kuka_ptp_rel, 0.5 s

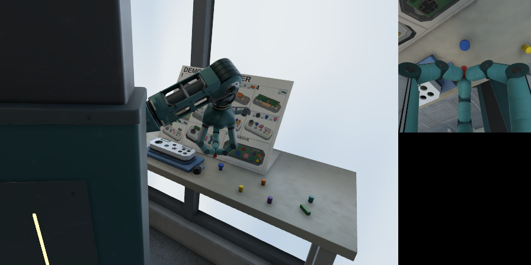R joints 82 -1 118 38 -100 121, 187 -291 61, -1 -1 -100, -98 18 1, 6, tips 0 -12 136, 9 5 137, -10 6 137. Torso joints 660. Base. Camera -400 -141 376, 91 -15 -38, -14 -99 6

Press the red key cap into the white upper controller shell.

PTP_REL {A1 -22.92, A2 -8.33, A3 11.37, A4 -9.61, A5 8.41, A6 18.42}
GRIP(0.0)
